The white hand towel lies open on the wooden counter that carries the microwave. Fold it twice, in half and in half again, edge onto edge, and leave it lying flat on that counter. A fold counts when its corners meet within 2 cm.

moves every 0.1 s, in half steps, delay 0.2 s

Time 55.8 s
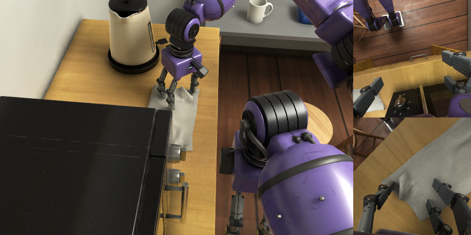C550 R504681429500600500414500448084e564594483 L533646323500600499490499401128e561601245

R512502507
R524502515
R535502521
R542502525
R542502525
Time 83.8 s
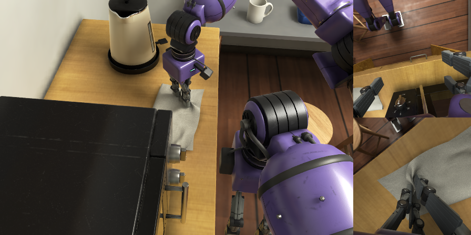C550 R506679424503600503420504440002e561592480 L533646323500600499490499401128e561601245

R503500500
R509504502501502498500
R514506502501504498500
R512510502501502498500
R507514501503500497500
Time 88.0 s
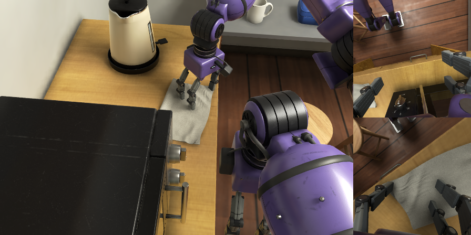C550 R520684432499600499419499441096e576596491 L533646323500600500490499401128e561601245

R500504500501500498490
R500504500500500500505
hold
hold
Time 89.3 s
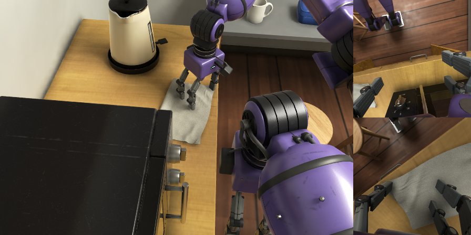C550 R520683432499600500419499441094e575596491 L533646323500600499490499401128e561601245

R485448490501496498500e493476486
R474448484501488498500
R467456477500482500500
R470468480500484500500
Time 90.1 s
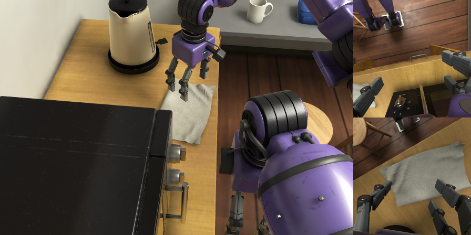C550 R512668427500600500428500431095e570590485 L533646323500600499490499401128e561601245

hold
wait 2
R496512489500500500475
R492524475
R487534463
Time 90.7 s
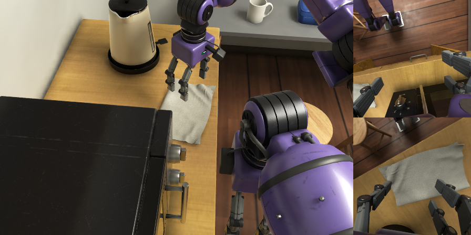C550 R511668426500600500428500431095e569590485 L533646323500600499490499401128e561601245

R483540457
R490542468e467502475
R496540483
R499534494
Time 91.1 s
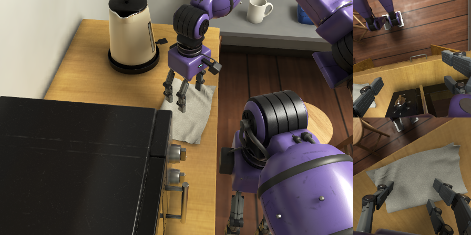C550 R508676418500600500428501431071e561591479 L533646323500600499490499401128e561601245

R500528500
R500516500
R500506500
hold
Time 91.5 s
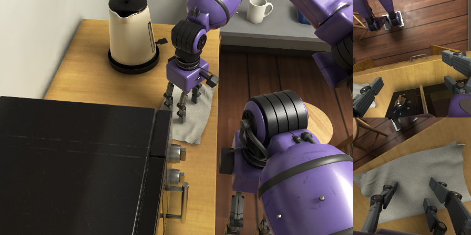C550 R508683417500600500428500431070e559593478 L533646323500600499490499401128e561601245

hold
R489504504
R475504508
R464504512
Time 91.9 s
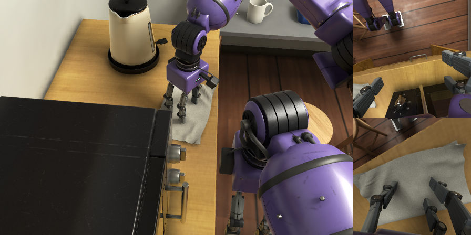C550 R507683417500600500428500431070e559593478 L533646323500600499490499401128e561601245

R459504515
R462504515
R470504511
R482504506
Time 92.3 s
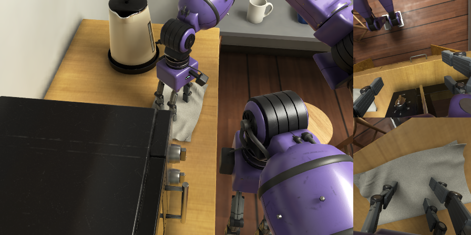C550 R500683420500600500428500430070e556595477 L533646323500600499490499401128e561601245

hold
hold
hold
R499492502e503490497
R499476504
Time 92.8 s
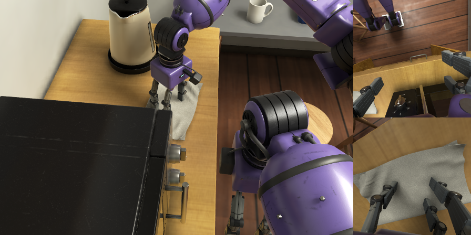C550 R497683421500600500428500430070e555595476 L533646323500600499490499401128e561601245

R505456509500502500500
R515446520500506500500
R529456540500514500500
R542472559500520500500
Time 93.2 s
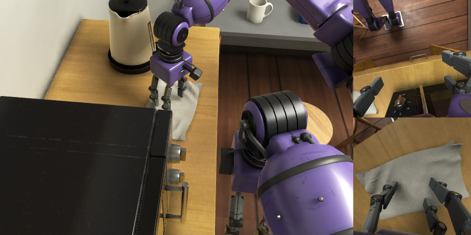C550 R498676422500600500427500431070e559592478 L533646323500600500490500401128e561601245

R543482564500520500500e562500544
R538486558501518498500
R529488540501514498500
R519494527501508498500
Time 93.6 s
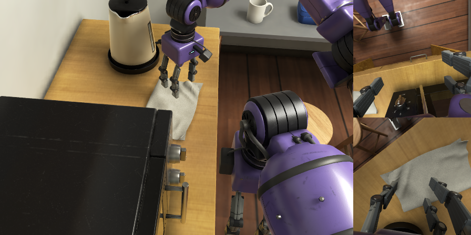C550 R507670434499600500418499442070e573592488 L533646323500600500490500401128e561601245

R507498514
R502500504
hold
hold
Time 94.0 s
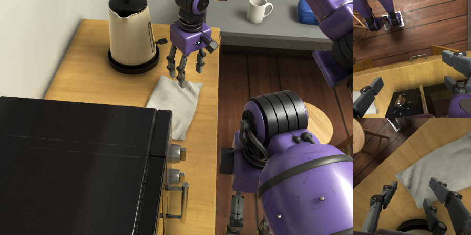C550 R510669440500600500415500447070e576593490 L533646323500600499490499401128e561601245

R494512498500502500488
R490526494
R485538493500502500500
R485544493500502500500
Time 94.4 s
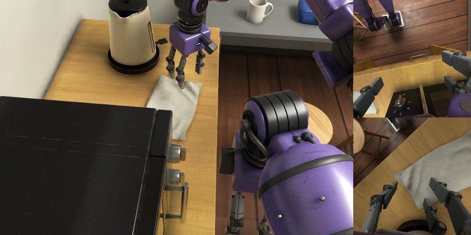C550 R509671439500600500415500447070e575593489 L533646323500600499490499401128e561601245

R491540495500502500500
R497532497
R500526500
R502522501
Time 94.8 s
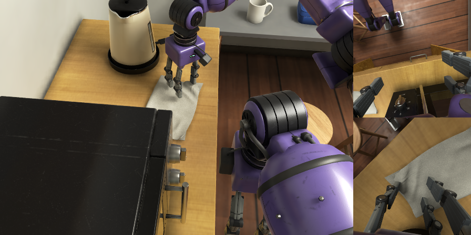C550 R507680438500600501414501448058e570595488 L533646323500600499490499401128e561601245

R500512500
hold
hold
R502504501500500500534
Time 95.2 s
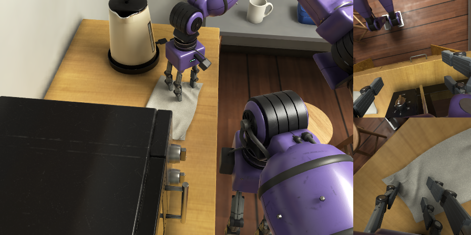C550 R507682438500600501414500448058e570596488 L533646323500600499490499401128e561601245

R505506504
R510508506
R515510510
R515510510
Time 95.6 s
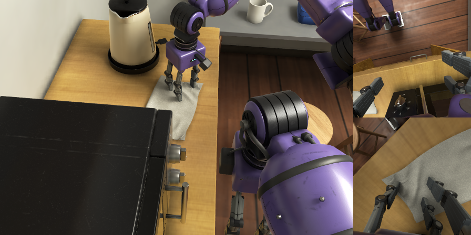C550 R508683438500600500414500448071e571597489 L533646323500600500490500401128e561601245

R512506507
R509504505
hold
hold
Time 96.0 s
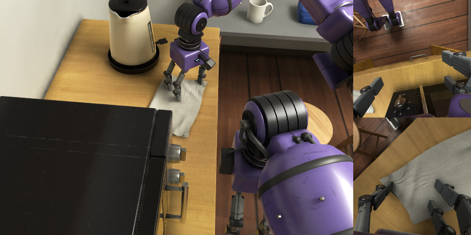C550 R510684440500600500414500448092e573597490 L533646323500600500490500401128e561601245

hold
R502486501
R502466501
R507448504
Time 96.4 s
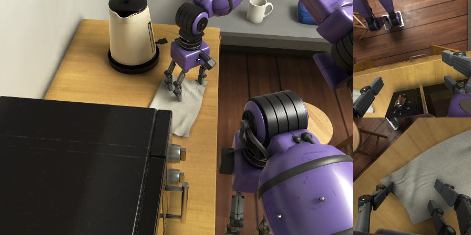C550 R511683440500600500414500448092e574597491 L533646323500600499490499401128e561601245

R516442506500502500500
R522450508
R524466509500502500500
R515484507
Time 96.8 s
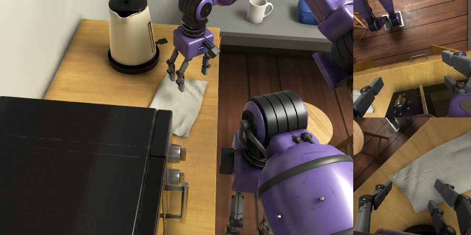C550 R514671441499600500414500449092e579596493 L533646323500600500490500401128e561601245

hold
R500500500
hold
R500502500501500498478
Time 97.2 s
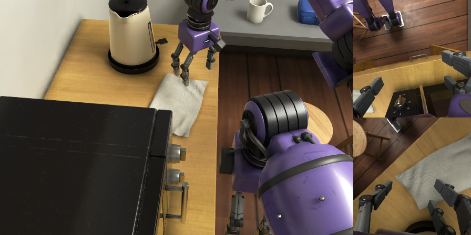C550 R516669442499600500414500450092e582596494 L533646323500600499490499401128e561601245

R506510505500502500500
R514522509500504500500
R520534514498504499500
R520540514500504500500e518506510
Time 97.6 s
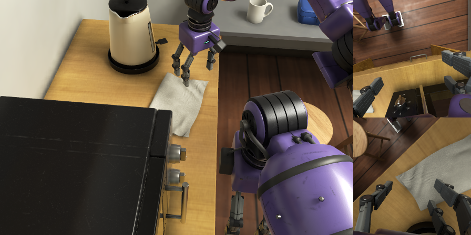C550 R517672443500600500413500451079e583597495 L533646323500600499490499401128e561601245

R512540510500504500500
R505534504
R502530501
R501524498
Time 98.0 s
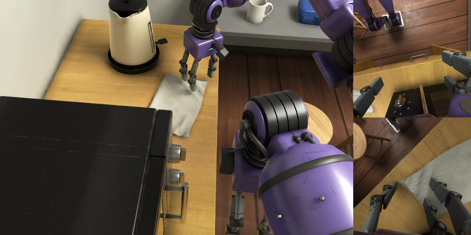C550 R520680445500600500412500453070e584598496 L533646323500600499490499401128e561601245

R500512500
R500504500
hold
hold
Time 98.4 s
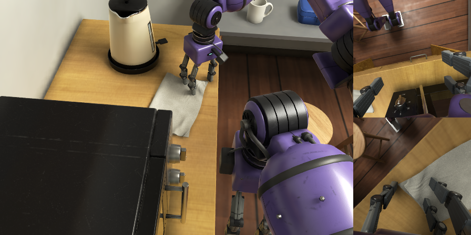C550 R520683445500600500412500453070e584599496 L533646323500600499490499401128e561601245

R497504497501500498460
R493504496501500498490
R485504493500500497490
R481504489498500499490
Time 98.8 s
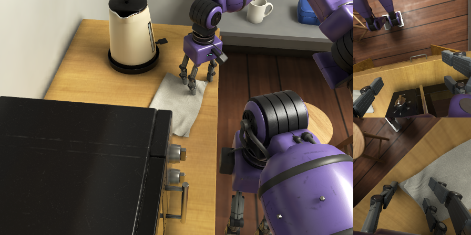C550 R519683445499600500412500453069e583599495 L533646323500600499490499401128e561601245

R476504488500500500500
R476504488501500498490
R479504488500500500490
R481504489500500500490
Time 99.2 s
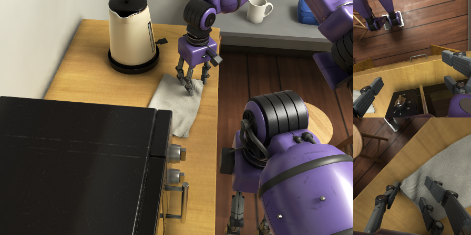C550 R515683442500600500412500453059e578598493 L533646323500600499490499401128e561601245

R485504493500500500490
R490504497
R496506499500500500490
R499506502500500500490
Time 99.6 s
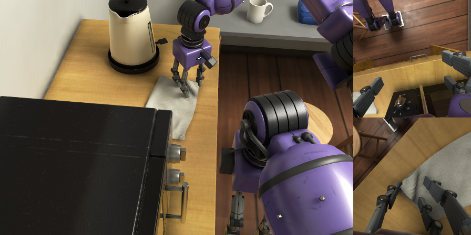C550 R512683440500600500412500453049e575597491 L533646323500600499490499401128e561601245

R499506502500500500490
R500506500501500498490
R502508501501500498490
R502508501501500498490
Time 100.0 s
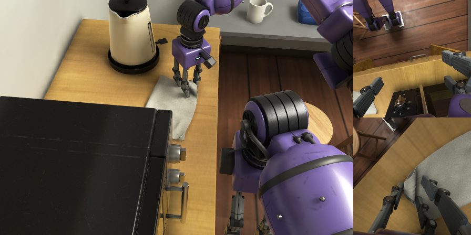C550 R511682440499600500412500453040e575597491 L533646323500600500490499401128e561601245

R502508501500500497490
R503508503500500497490
R503508503501500498490
R502508501501500498490
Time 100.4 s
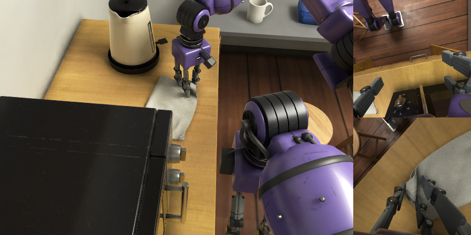C550 R511682440499600500412499453031e575598491 L533646323500600500490500401128e561601245

R502508501500500497490
R502508501500500497490
R503508503501500498490
R503508503501500498490
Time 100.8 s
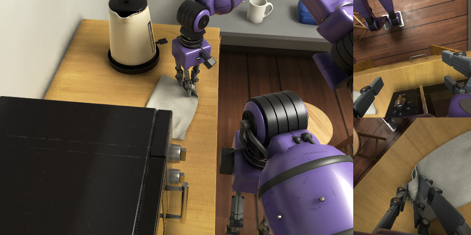C550 R511683440499600500412499453020e575598491 L533646323500600500490499401128e561601245

R500508503500500497490
R500506503500500497494
R502506501501500498495
R502506501501500498495
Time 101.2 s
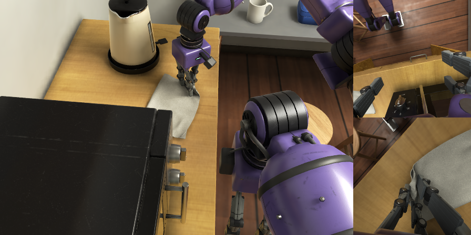C550 R511683440500600500412500453011e575598491 L533646323500600500490499401128e561601245

R500506503501500498495
hold
hold
R502504501498500499500
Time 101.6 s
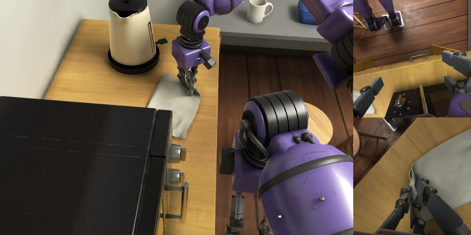C550 R511683440500600501412500453001e574598491 L533646323500600499490499401128e561601245

hold
hold
hold
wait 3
R500488497500496500500
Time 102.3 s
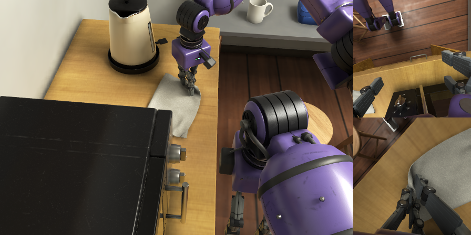C550 R511683440500600500412500453001e575598491 L533646323500600499490499401128e561601245

R495472493500490500500
R487458484500482500500e490480487
R482454475501474498500
R477460468500468500500
